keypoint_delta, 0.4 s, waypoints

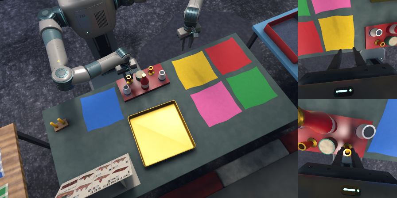R -189 1200 679, 0 100 0, -91 -1 -40, 30. L 185 1047 807, 0 100 -1, -91 0 -41, 44. Base. Camera 1274, -4 92 40, 100 4 0

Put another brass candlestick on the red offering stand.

R500500500511500505489500495 L500500500 B500500500
